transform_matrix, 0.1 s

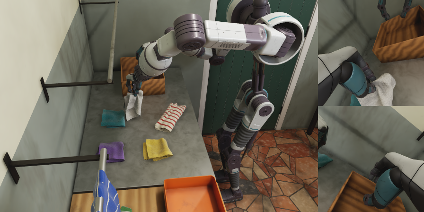R 610 -313 1035, 34 0 -94, 94 0 34, 45, tips 21 25 153, 30 90 155, 6 91 155. L 691 -48 974, 7 -10 -99, -53 84 -12, 5, tips 17 -39 154, 29 -63 155, 6 -65 156. Base. Camera 666 1351 1913, -7 -79 -60, -100 10 -1
right matrix: 0.004 0.939 0.343 0.610 1.000 -0.003 -0.002 -0.313 -0.001 0.343 -0.939 1.035; gripper: 0.045; thumb: 0.021 0.025 0.153; index: 0.030 0.090 0.155; middle: 0.006 0.091 0.155
left matrix: -0.844 -0.531 0.069 0.691 -0.536 0.839 -0.096 -0.048 -0.007 -0.118 -0.993 0.974; gripper: 0.005; thumb: 0.017 -0.039 0.154; index: 0.029 -0.063 0.155; middle: 0.006 -0.065 0.156
base: 0.000 0.000 0.000

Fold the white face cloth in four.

right matrix: 0.004 0.940 0.342 0.609 1.000 -0.003 -0.002 -0.312 -0.001 0.342 -0.940 1.034
left matrix: -0.747 -0.659 0.091 0.697 -0.665 0.740 -0.100 -0.049 -0.001 -0.136 -0.991 0.979; gripper: 0.000; thumb: 0.024 -0.066 0.144; index: 0.029 -0.045 0.147; middle: 0.006 -0.055 0.151
